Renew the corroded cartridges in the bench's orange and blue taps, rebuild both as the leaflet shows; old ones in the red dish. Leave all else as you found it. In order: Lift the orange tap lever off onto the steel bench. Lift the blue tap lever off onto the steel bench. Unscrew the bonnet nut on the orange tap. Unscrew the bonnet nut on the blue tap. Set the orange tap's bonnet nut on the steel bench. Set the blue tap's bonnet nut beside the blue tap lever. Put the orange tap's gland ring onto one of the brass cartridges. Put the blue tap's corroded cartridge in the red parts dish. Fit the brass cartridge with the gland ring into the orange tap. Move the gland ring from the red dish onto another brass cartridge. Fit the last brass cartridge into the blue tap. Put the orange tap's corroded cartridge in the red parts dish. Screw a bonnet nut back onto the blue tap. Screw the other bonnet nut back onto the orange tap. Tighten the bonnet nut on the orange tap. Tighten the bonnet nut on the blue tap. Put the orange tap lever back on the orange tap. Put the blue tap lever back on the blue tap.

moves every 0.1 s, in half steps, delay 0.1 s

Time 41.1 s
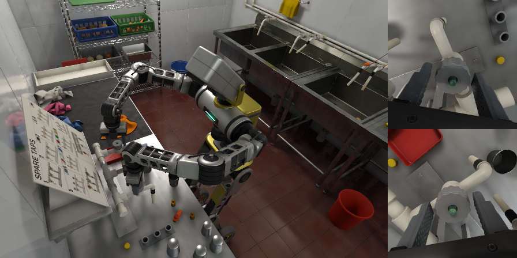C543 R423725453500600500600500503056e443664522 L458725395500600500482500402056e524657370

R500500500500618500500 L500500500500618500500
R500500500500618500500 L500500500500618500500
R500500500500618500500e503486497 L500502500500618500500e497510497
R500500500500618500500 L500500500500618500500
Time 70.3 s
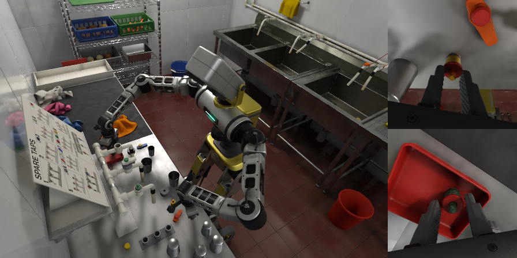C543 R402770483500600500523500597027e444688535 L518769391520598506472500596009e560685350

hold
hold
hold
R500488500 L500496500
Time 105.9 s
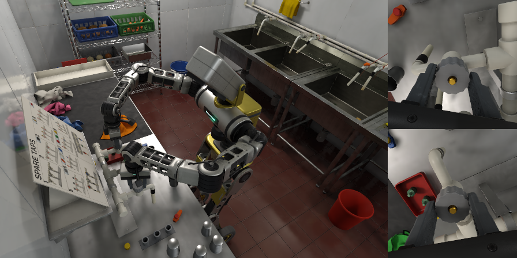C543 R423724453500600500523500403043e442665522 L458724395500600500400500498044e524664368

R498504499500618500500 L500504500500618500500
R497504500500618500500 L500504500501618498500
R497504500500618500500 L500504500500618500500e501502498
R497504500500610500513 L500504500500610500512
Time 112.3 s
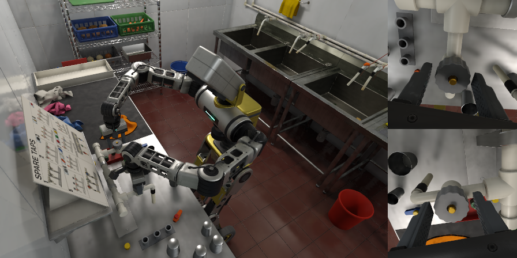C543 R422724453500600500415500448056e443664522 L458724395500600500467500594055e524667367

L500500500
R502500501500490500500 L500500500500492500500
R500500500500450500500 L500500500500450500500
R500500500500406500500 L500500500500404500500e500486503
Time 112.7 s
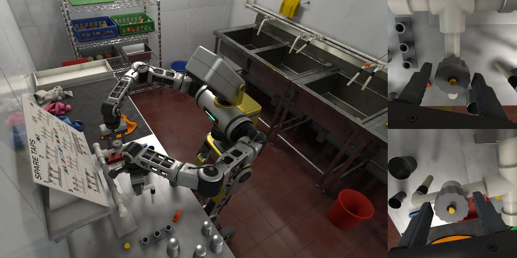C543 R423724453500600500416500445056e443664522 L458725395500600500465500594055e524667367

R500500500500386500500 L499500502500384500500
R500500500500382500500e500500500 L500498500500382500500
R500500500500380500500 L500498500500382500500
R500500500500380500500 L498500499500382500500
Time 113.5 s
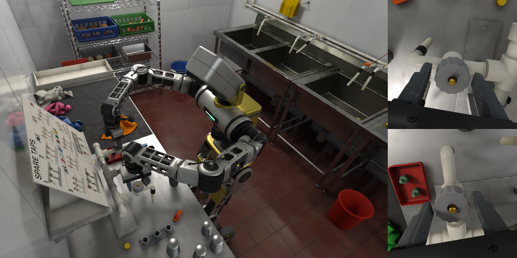C543 R423724452500600500577500436056e442667522 L458724395500600500421500439055e524663368

R500500500500382500500 L500500500500382500500
R500500500500382500500 L500500500500380500500
R500500500500382500500e500500500 L500500500500380500500
R500500500500382500500 L500500500500382500500
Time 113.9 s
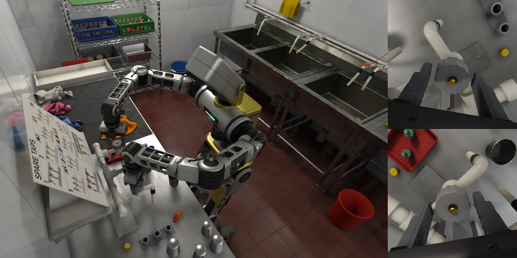C543 R423724452500600500600500509056e442669522 L458725395500600500488500401055e524661369

R500500500500382500500 L500500500498382499500
R500500500500382500500 L500500500498382499500e498482509
R500500500500380500500 L500500500500382500500
R500500500500380500500 L500498500500382500500
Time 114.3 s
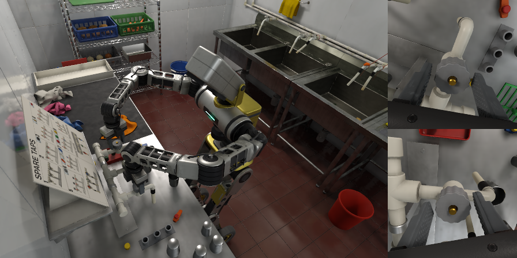C543 R422724453500600500555500583056e442669522 L457724395500600500570500429055e524658370

R500500500500382500500 L500500500500382500500
R500500500500382500500e500500500 L500500500500382500500
R500500500500382500500 L500500500500382500500
R500500500500390500500 L500500500500390500500e500476513
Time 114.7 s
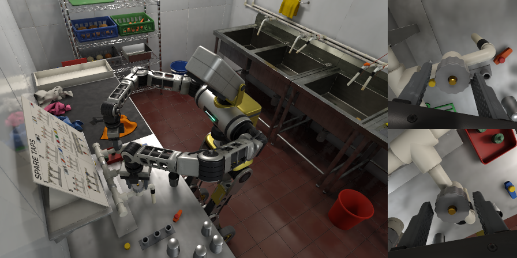C543 R423724453500600500469500595056e442670522 L458724395500600500599500511055e524654371

R500502500500432500500 L500500500500432500500
R500500500500476500500 L500500500500476500500
hold
hold
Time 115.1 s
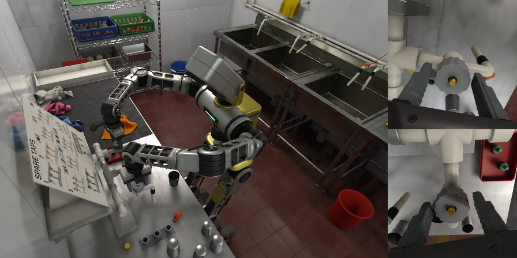C543 R423724453500600500432500574056e442671522 L458724395500600501586500550055e524651373

R500500500500500500460 L500500500500500500460
R500500500500500500460 L500500500500500500460
R500500500500500500460 L500500500500500500460
R500500500500502500490 L500500500500500500490
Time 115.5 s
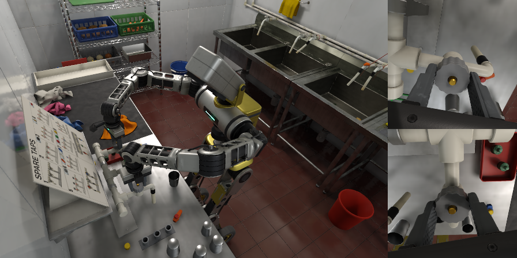C543 R423724452500600500432500574043e442671522 L458724395500600501586500550043e524651373

R500500500500510500490 L500500500500510500490
R500500500500550500490 L500500500500550500490
R500500500500594500500 L500500500500594500500
R500502500500614500500e502490501 L500500500500614500500
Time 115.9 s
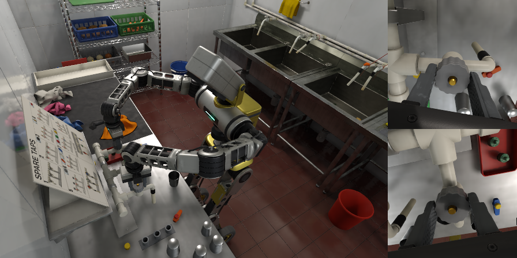C543 R423724453500600500464500593043e442671522 L458724395500600500599500516043e524653372

R500502500500618500500 L500500500500618500500
R500502500500618500500 L500500500500618500500
R500502500500618500500 L500500500500618500500
R500502500500618500500 L500500500500620500500
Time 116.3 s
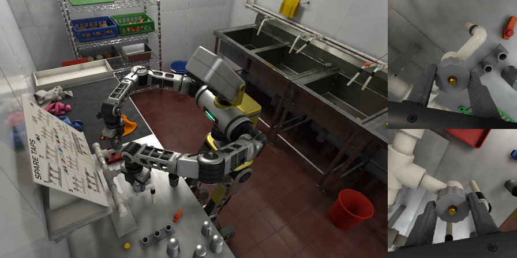C543 R423724453500600500550500586043e442669522 L458725395501600500574500433043e524657370

R498502499500620500500 L500500500500620500500
R498502499500620500500 L500500500500618500500e501508496
R498502499500618500500 L500500500500618500500
R498502499500618500500 L500500500500618500500
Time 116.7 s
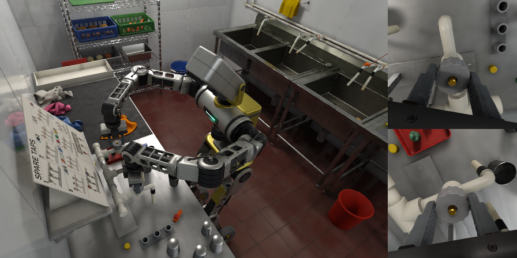C543 R423725453500600500599500514043e442669522 L458725395500600500493500400043e524660369

R498502499500618500500e501490498 L500500500500618500500
R498502499500618500500 L500500500500618500500
R498502499500620500500 L500500500501620498500
R498502499500620500500 L500500500501620498500
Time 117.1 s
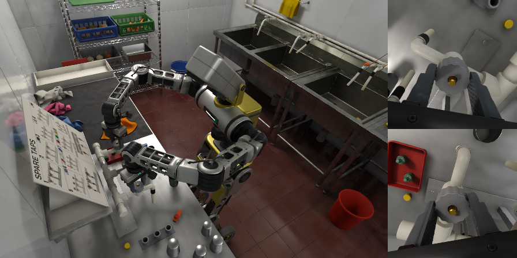C543 R423725453500600500580500440043e442667522 L458725395500600499425500434043e524662369

R497502497498618499500 L500500500501618498500
R497502497498618499500e501490498 L500500500501618498500e500504500
R498502499499620502500 L500500500500618500500
R497502500499620502500 L500502500500618500500
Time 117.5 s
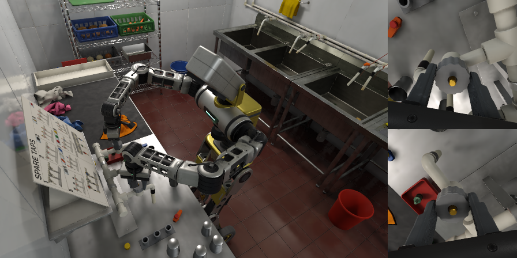C543 R423725453500600501503501400043e442666522 L458725395499600500402499519043e524665368

R497502500499618502500 L500502500498618499500
R497502500499618502500 L500502500498618499500
R497502500499610502513 L500502500498612499513
R497502500499570502500 L500502500498570499500
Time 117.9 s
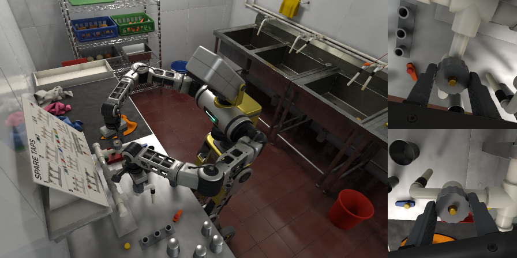C543 R423725453500600501418501442048e442664521 L458725395500600500461500592055e525668367

L500500500500524500500
hold
R500498500500492500500 L500500500500492500500
R500500500500450500500e500496500 L500500500498450499500e499490504
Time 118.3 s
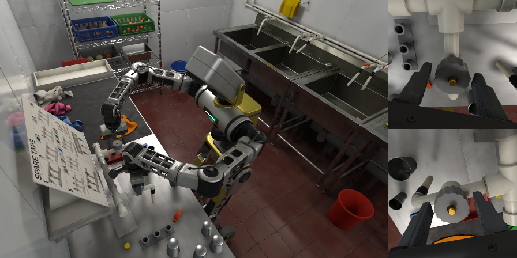C543 R423725453500600500413500450056e442664522 L458725395500600500470500595056e525668367

R500500500500406500500 L500500500498404499500
R500500500500386500500 L500500500500384500500
R500500500500382500500 L498500499500382500500
R500500500500380500500 L498500499500382500500
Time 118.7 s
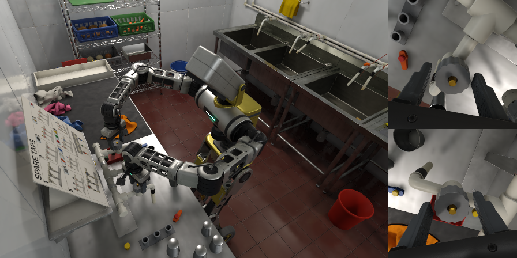C543 R422725453500600500464500407056e442665522 L458725395500600500416500554056e524666368

R500502500500380500500 L500500500499382502500e500486503
R500500500500382500500 L502500501499382502500
R500500500500382500500 L502500501500382500500
R500500500500382500500e500500500 L500500500500382500500
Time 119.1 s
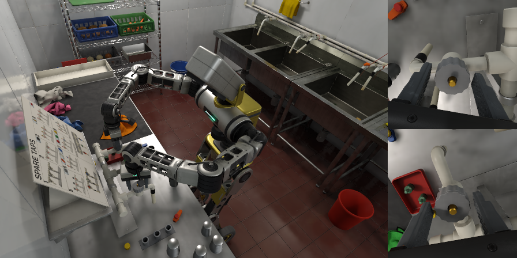C543 R423725453500600500561500420056e442668522 L458725395500600499409500458056e524664368

R500500500500382500500 L498500499500382500500
R501500498500382500500 L500500500500382500500e502484504
R500500500500382500500 L500500500500380500500
R500500500500382500500 L500498500499380502500
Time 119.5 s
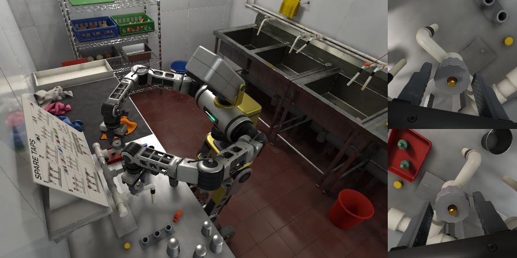C543 R423725452500600500600500498056e442668522 L458725395501600500477500403056e524661369

R500500500500382500500 L500500500500382500500
R500500500500382500500 L500500500500382500500
R500500500500382500500e500500500 L500500500500382500500
R500500500500380500500 L502500501500382500500
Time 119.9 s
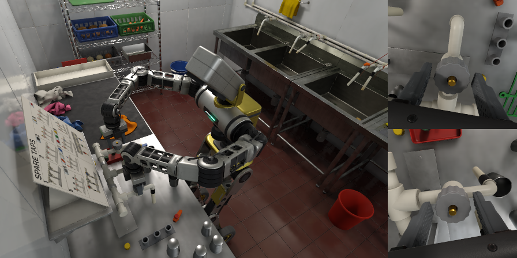C543 R423725453500600500572500569056e442670522 L458725395500600500553500415056e524659370

R500500500500380500500 L500500500500382500500e501478508
R500500500500382500500 L500500500500382500500
R500500500500382500500 L500500500498382499500
R500500500500382500500 L500500500498382499500
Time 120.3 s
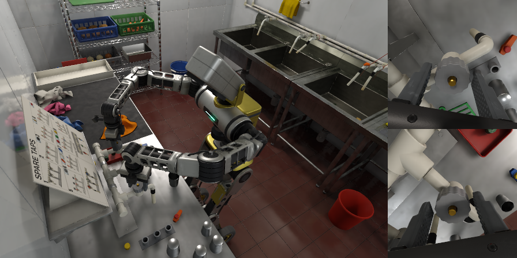C543 R423725453500600500491500600056e442670522 L458725395500600500599500488056e524655371

R500500500500390500500 L500498500500390500500
R500500500500432500500 L500500500500432500500
R500500500500476500500 L500500500500476500500
hold
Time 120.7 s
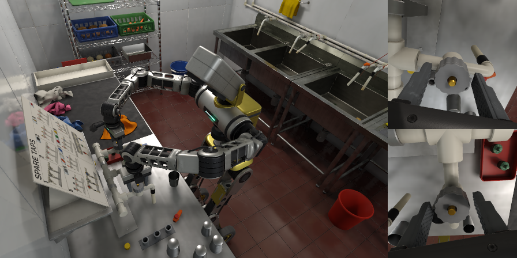C543 R423725453500600500433500574056e442672522 L458725395500600500587500550056e524652373

hold
R500500500500500500460 L500500500500500500460
R500500500500500500460 L500500500500500500460
R500500500500500500460 L500500500500500500460
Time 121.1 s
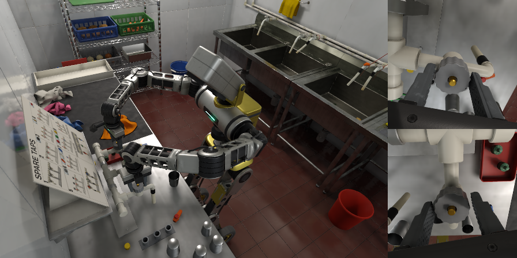C543 R423725453500600500432500574044e442672522 L458725395500600500586500551043e524652373

R500500500502502501490 L500500500500500500490
R500500500502510501490 L500500500500508500490
R500500500500548500490e502488501 L500500500500548500490
R500500500500590500500 L500500500500592500500
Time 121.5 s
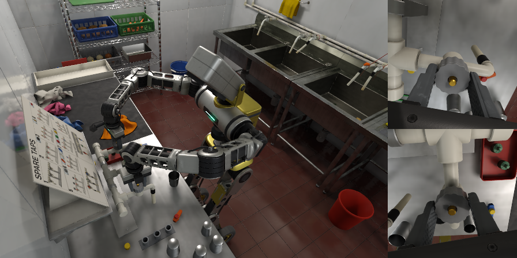C543 R423725453500600500438500579044e442672522 L458725395500600500590500544043e524652373

R500500500500608500500 L500500500500610500500
R500500500500612500500 L500500500500612500500
R500500500500614500500 L500500500500614500500
R500500500500614500500 L500500500500614500500
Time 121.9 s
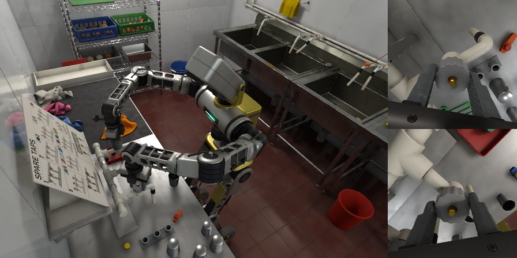C543 R423725453500600500515500599044e442670522 L458725395500600500593500464043e524656371

R500500500500614500500 L500500500500614500500e501508496
R498500499500614500500 L500500500500614500500
R498500499500614500500 L500500500500614500500
R498500499500614500500e501490498 L500500500500614500500
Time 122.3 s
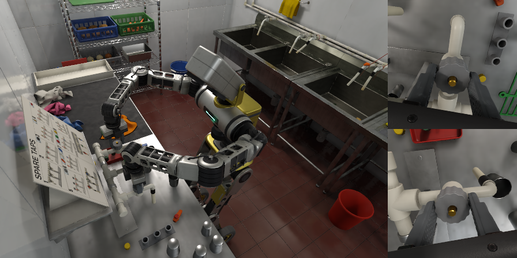C543 R423725453500600500585500553044e442669522 L458725395500600500533500406043e524659370

R498500499500614500500 L500500500500614500500
R498500499500614500500 L500500500500612500500
R498500499500614500500 L500500500500612500500
R498500499500614500500 L500500500500614500500
